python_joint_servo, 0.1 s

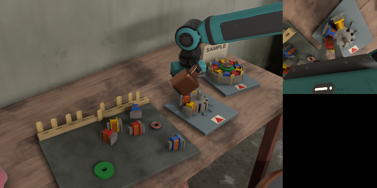R joints 45 -1 113 0 68 -129, 460 -395 80, 0 0 -100, -99 10 0, 24. Camera 855 439 710, -22 -79 -57, -96 27 0
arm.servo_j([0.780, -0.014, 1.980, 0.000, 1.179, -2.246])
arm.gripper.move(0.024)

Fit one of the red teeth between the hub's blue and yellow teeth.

arm.servo_j([0.781, -0.011, 1.991, 0.003, 1.161, -2.249])
arm.gripper.move(0.000)
